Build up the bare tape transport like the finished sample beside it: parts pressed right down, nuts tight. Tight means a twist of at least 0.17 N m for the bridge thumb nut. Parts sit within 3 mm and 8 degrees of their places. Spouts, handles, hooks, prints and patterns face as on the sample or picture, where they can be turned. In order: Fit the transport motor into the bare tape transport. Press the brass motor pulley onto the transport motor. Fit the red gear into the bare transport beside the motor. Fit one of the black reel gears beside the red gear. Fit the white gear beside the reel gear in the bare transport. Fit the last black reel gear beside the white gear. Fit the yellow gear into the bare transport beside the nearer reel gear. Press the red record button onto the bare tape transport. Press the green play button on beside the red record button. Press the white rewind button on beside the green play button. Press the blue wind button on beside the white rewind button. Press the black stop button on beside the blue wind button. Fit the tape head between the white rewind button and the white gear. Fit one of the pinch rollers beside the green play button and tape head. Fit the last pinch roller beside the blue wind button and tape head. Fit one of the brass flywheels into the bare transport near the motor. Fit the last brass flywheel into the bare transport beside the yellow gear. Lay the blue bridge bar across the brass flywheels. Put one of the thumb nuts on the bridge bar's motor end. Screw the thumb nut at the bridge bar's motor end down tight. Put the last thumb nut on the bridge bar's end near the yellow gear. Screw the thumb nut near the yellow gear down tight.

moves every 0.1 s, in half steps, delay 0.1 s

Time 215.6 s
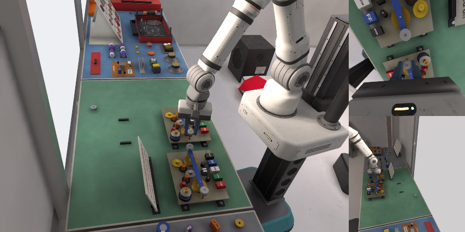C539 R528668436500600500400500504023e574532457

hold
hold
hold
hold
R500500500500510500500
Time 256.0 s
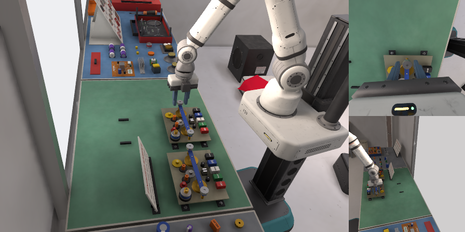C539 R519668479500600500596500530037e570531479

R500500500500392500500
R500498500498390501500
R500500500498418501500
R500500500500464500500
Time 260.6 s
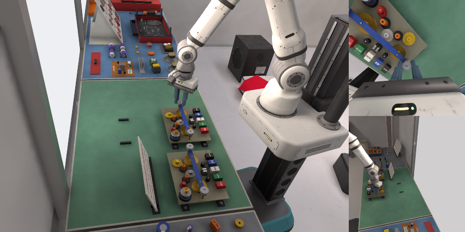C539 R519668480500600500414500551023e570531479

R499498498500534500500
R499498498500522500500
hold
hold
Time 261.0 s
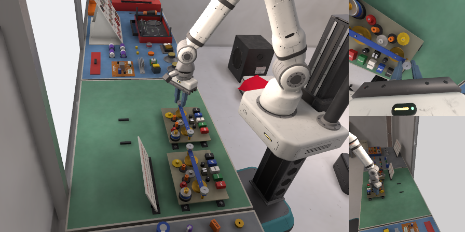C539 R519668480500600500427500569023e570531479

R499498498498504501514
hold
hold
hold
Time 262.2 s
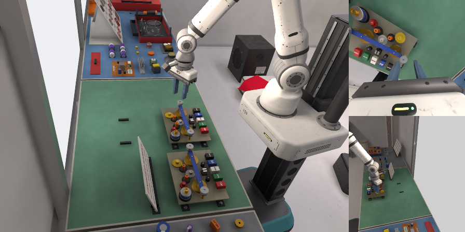C539 R517658483500600500429500570039e576528480

R474432555
R474438551
R483448536
R490462522
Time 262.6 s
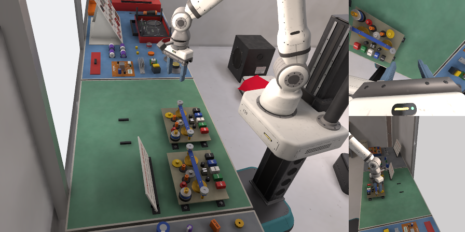C539 R512643494500600499429500570060e583526483

R496480511
R497494503
hold
hold
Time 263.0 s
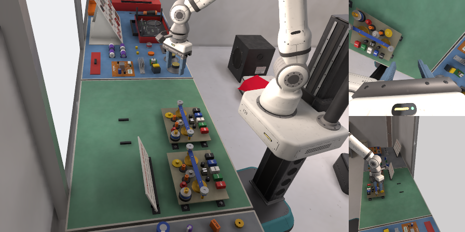C539 R511640496500600500429500570060e584525484

hold
hold
hold
hold
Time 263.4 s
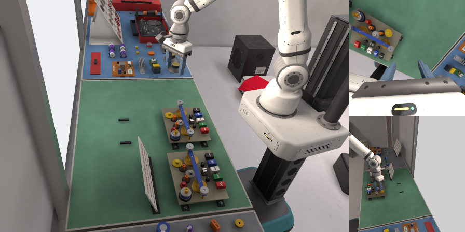C539 R511640496500600500429500570060e584525484

hold
hold
hold
hold
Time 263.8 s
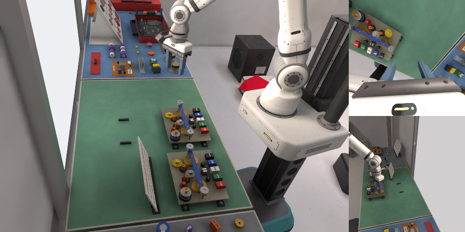C539 R511640496500600500429500570060e584525484

done
